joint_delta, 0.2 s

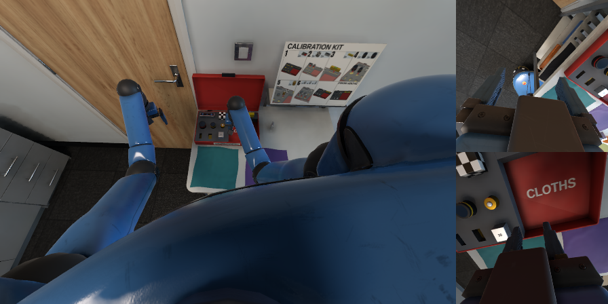R joints 2 11 95 -2 -103 25, 513 -234 106, 6 -3 -100, -46 -89 0, 40. L joints -7 36 74 0 -110 7, 632 147 206, 0 0 -100, 0 -100 0, 94. Torso joints 762. Base. Head -22 66. Camera 85 -23 864, 38 -15 -91, -37 -93 0

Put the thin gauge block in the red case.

R558471535491517460500 B500500500
